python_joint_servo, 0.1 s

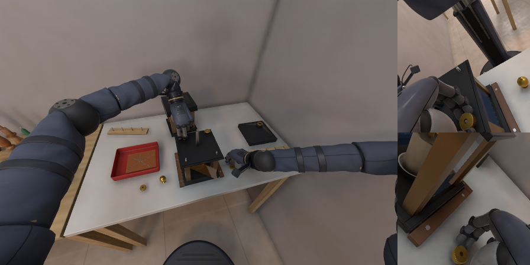R joints 88 52 -123 119 27 -42 74, 479 -163 16, 4 -1 -100, 89 46 3, 34, tips 15 22 125, 24 71 125, 6 71 125, -10 40 66, -21 39 59. L joints 91 17 -92 60 126 -103 -110, 531 78 180, 1 0 -100, 92 40 1, 17, tips 15 -31 124, 24 -63 125, 7 -62 124, -10 -40 61, -21 -40 55. Torso joints 699. Base. Head 0 45. Camera 132 0 593, 71 0 -70, 0 -100 0
right.servo_j([1.542, 0.904, -2.140, 2.082, 0.468, -0.730, 1.283])
right.gripper.move(0.034)
right.move_thumb(0.015, 0.022, 0.125)
right.move_index(0.024, 0.071, 0.125)
right.move_middle(0.006, 0.071, 0.125)
right.move_ring(-0.010, 0.040, 0.066)
right.move_little(-0.021, 0.039, 0.059)
left.servo_j([1.587, 0.296, -1.614, 1.047, 2.199, -1.790, -1.924])
left.gripper.move(0.017)
left.move_thumb(0.015, -0.031, 0.124)
left.move_index(0.024, -0.063, 0.125)
left.move_middle(0.007, -0.062, 0.124)
left.move_ring(-0.010, -0.040, 0.061)
left.move_little(-0.021, -0.040, 0.055)
torso.move(0.699)
base.move(0.000, 0.000, 0.000)
head.move(0.001, 0.782)

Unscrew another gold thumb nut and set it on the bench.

right.servo_j([1.539, 0.908, -2.143, 2.083, 0.459, -0.726, 1.288])
right.gripper.move(0.035)
right.move_thumb(0.015, 0.021, 0.125)
right.move_index(0.024, 0.072, 0.125)
right.move_middle(0.006, 0.070, 0.125)
left.servo_j([1.591, 0.460, -1.609, 1.250, 2.235, -1.491, -1.505])
left.gripper.move(0.003)
left.move_thumb(0.017, -0.046, 0.119)
left.move_index(0.022, -0.058, 0.123)
left.move_middle(0.006, -0.058, 0.123)
left.move_ring(-0.010, -0.040, 0.059)
left.move_little(-0.021, -0.040, 0.053)
torso.move(0.697)
head.move(0.002, 0.783)
